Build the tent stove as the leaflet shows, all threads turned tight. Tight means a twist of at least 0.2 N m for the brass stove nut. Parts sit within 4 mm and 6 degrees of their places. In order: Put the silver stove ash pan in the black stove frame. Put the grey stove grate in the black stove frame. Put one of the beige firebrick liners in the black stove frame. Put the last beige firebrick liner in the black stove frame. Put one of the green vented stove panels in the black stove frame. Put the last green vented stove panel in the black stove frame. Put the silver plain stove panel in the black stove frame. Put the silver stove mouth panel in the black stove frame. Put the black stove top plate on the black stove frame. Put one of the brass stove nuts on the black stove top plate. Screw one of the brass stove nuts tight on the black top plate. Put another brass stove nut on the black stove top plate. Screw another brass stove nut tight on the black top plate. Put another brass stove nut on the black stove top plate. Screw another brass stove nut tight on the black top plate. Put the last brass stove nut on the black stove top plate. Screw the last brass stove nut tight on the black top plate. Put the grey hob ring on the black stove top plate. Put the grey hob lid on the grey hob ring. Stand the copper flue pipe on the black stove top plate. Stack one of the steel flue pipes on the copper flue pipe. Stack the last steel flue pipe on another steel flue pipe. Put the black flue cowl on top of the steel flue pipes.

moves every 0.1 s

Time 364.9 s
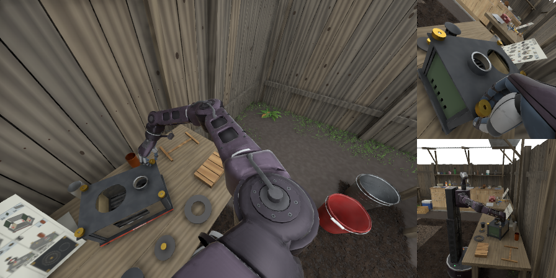C546 R435633343500600500437500422025t513521605i518561606m503558605r489550602l476552592e503565337 E448546

R487500508t500499500
R486500503i500494499e481502495
R490499499i500497499r500502500l500502500e489498496
R497499495i500500499r500507500l500508500
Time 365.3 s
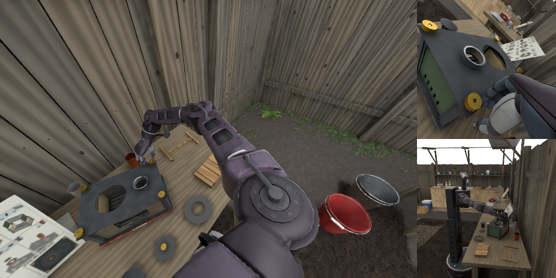C546 R431633344500600500437500422024t513521605i518556605m503558605r489552602l476554592e497566334 E448546

R503499487i500501500r500507500
R510499479
R520499474
R527499475
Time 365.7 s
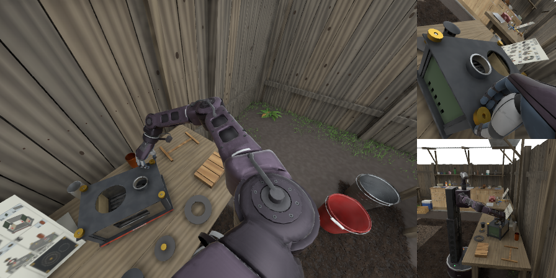C546 R436633337500600501437501422031t507514605i518558605m503558605r489558602l476560592e504564336 E448546

R530499481t507507500
R523498494e522493504
R510499510t501502500
R495500520
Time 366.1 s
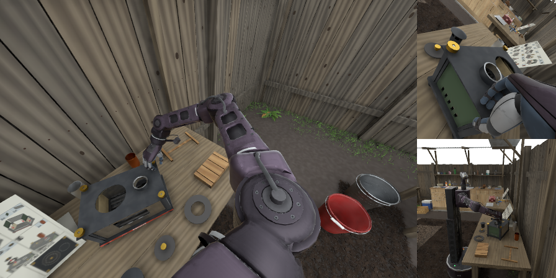C546 R442633336500600501437500422024t513522605i518558605m503558605r489558602l476560592e512562339 E448546

R481501524
R473500523
R470500517m500497499r500493499
R477500505m500493499r500498499
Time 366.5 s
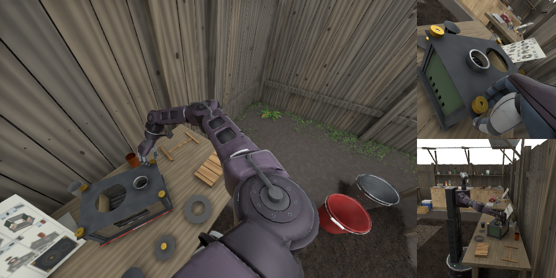C546 R434633344500600500438500422027t513521605i519562606m503559606r490558602l476560592e501565336 E448546

R489500490i499495499m500498500
R504499478r500501500
R519499473e528489509
R528499475t502501500
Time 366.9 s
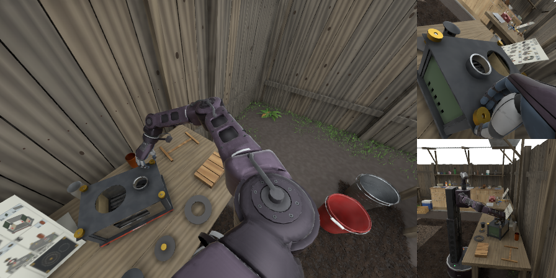C546 R436633337500600501437501422031t507514605i518557605m503557605r490558602l476560592e504564336 E448546

R530499482t508507500
R523498494t504506499
R510499509t501502500
R496500520t499500500
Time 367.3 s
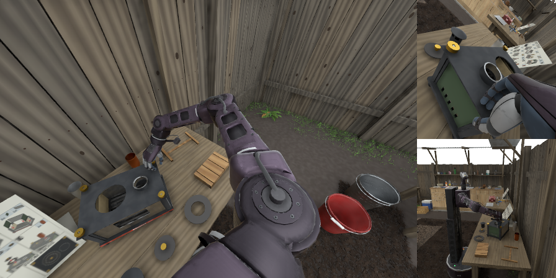C546 R442633337500600500437500422023t513522605i518557605m503557605r490559602l476560592e512562339 E448546

R481500525
R472500523
R470501516i500501500r499493499
R477501505m500494498r500498500
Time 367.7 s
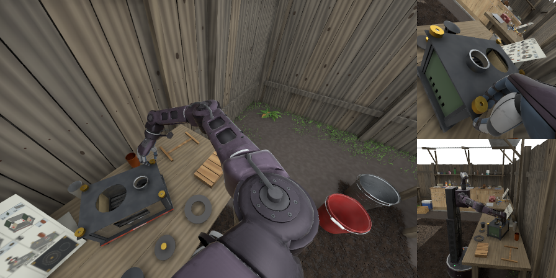C546 R433633344500600500438500422025t512521605i518560605m503558606r489558602l476560592e501566336 E448546

R490500491i499495500e493496499
R504499479i500498500
R519498473i500499500m500501500
R528498475
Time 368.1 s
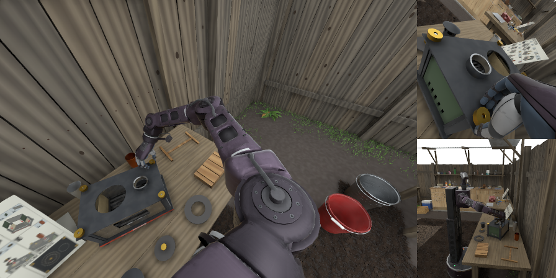C546 R434633338500600501437501422029t506515605i518557605m504557605r490558602l476560592e504563336 E448546

R530498481t508506499i500501500
R523498494t505506499
R510500509t501502500
R495501520
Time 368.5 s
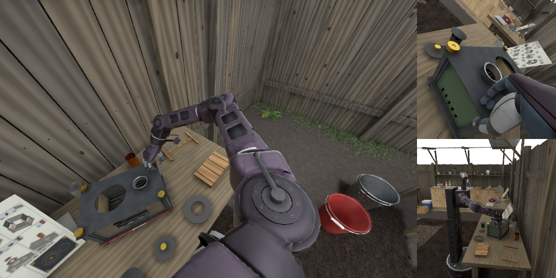C546 R442633336500600501437500422024t514521604i518558605m504558605r490558602l476560592e512562339 E448546

R481500525e471506495
R472499524t499500500e462508492
R470500517m499497500r499494499e463507490
R477501504m499493499r500498499e474505493
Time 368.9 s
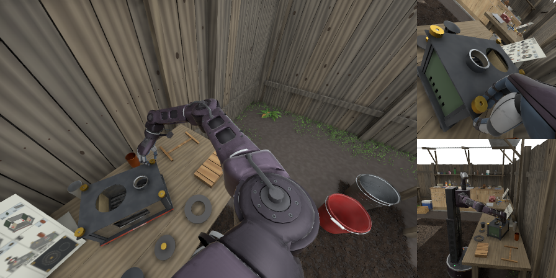C546 R433633344500600500438500422025t512522605i518560606m503558605r489558602l476560592e501565336 E448546

R490500490i499495499m500498500
R504499478
R519498473r500501500
R524499475
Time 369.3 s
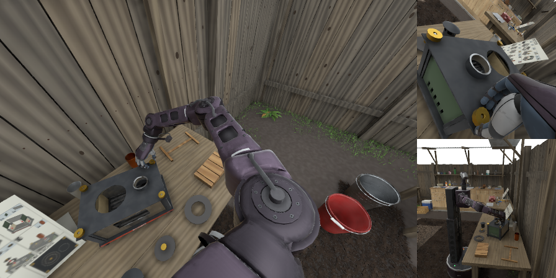C546 R434633338500600501437501422029t505515605i517557605m503557605r490558602l476560592e504563336 E448546

R518499481t509506500
Rt506508499i500501500
Rt502502500
R500500500t499500500
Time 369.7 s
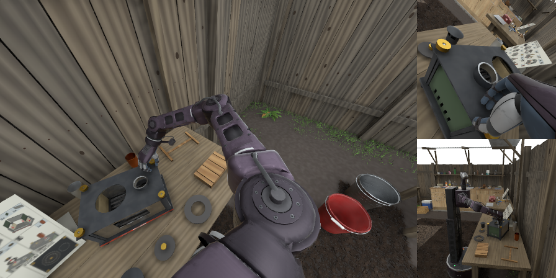C546 R438633334500600500437500422023t514522604i517558605m503557605r490558602l476560592e509562338 E448546

Rt499499500
R509499499
R517499499
R515499506
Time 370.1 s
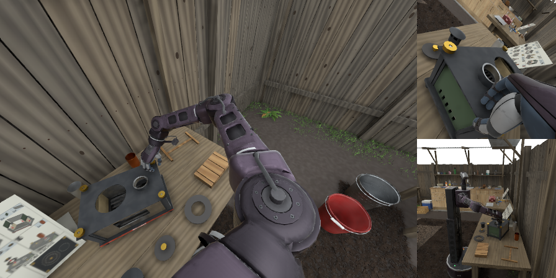C546 R441633334500600500437500422024t513521604i517558605m503557605r490558602l476560592e512562338 E448546

R504499515e497499500
R487500522
R475500524
R470500520r499494499
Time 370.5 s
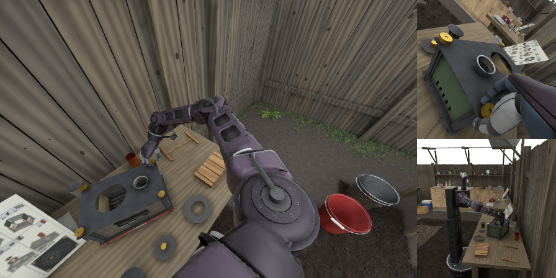C546 R437633342500600500438500422028t513521604i518560605m504563607r490560602l476560592e506564338 E448546

R472500512r500496500
R483501498i500495500r500499500
R496500483
R512499475
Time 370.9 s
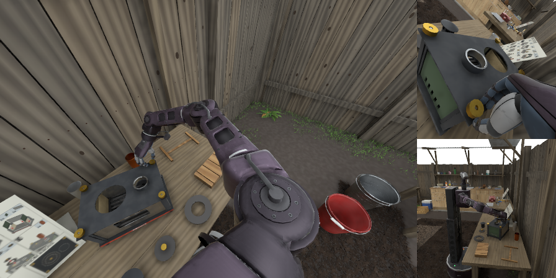C546 R432633341500600500437500422024t513521604i518558605m504558606r489558602l476560592e500565335 E448546

R524498473e531489510
R530499478t505504500e535488508
R528499486t506508500
R517499502
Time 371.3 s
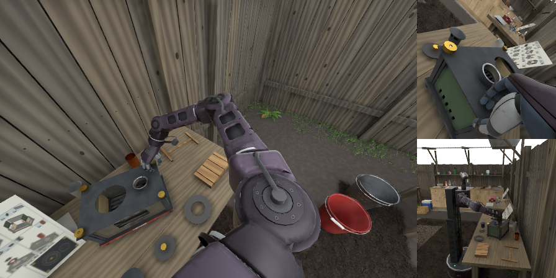C546 R442633334500600501437501422024t513521605i518557606m504557606r489558602l476560592e511562338 E448546

R503500515t500501500
R488500523
R476500525
R471500520
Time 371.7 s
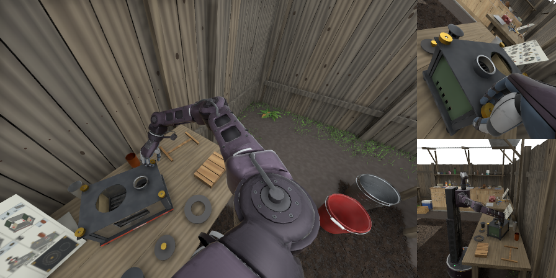C546 R438633341500600500438500422026t513521605i518557606m504563607r490561602l476560592e506564338 E448546

R472501512m499494498r500496500
R483500498r500499500
R496499484i499497499
R512498475e521489508
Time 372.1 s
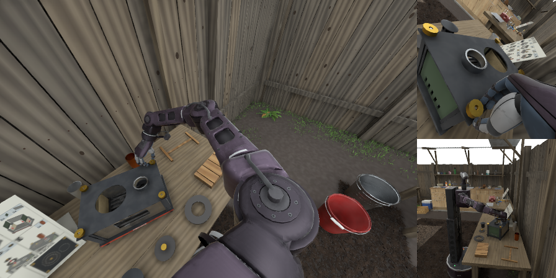C546 R432634341500600500437500422023t513521605i518557605m503557605r490558602l476560592e500566335 E448546

R524498472i500501500e532487510
R530499477i500501500e533490509
R528499486t507508499
R517499503t502503499
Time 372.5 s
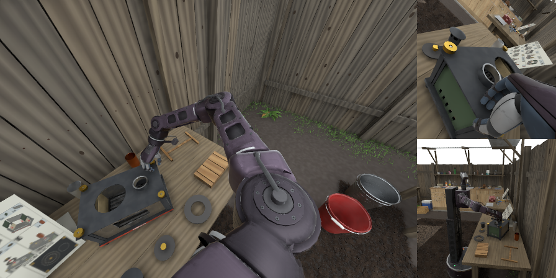C546 R441632334500600501437500422024t512520605i517558605m503557605r490558602l476560592e511561338 E448546

R503500516
R487500523
R476500525
R471500520
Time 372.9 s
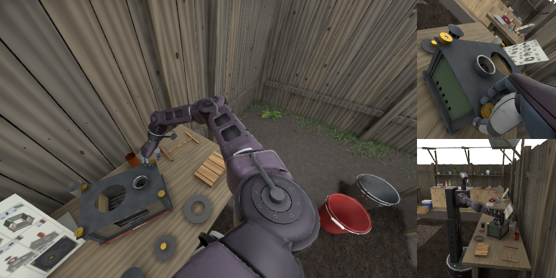C546 R437632342500600500438500422028t513521604i518560606m503563606r490559602l476560592e506563338 E448546

R472500512r500496499
R483501497i499495499r500499500
R496500483i500497500e503494501
R512499475i500499500e521489507
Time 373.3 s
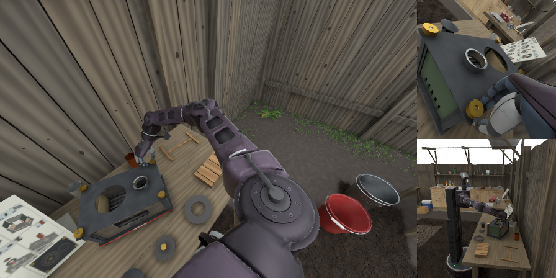C546 R432633341500600500437500422024t513521604i517558605m503557605r490558602l476560592e500565335 E448546

R524498473e533487509
R530499478t505504500
R528498486t506508500
R517499502t502503500
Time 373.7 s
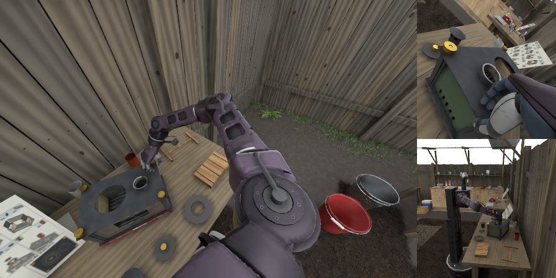C546 R442633334500600501437500422024t513521604i517557605m503557605r490558602l476560592e511561338 E448546

R503500515t500501500
R487500523
R476500525
R471500520
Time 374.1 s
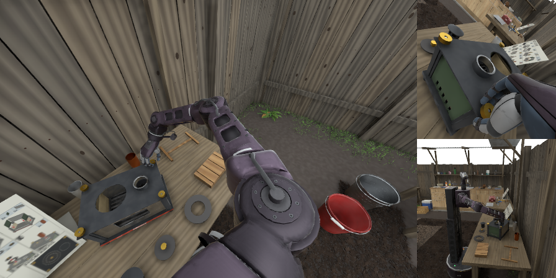C546 R437633342500600500438500422027t513521604i518560606m503563606r490559602l476560592e506564338 E448546

R472501512
R483500498
R496500483e501494502
R512498475
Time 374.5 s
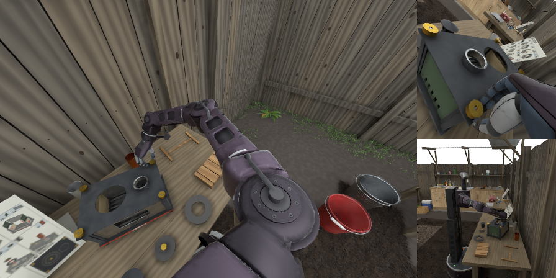C546 R432633340500600500437500422025t511520604i517558605m503557605r490558602l476560592e499565335 E448546

R523498473
R522499478
R512499485t508508500
R503499495t503504500
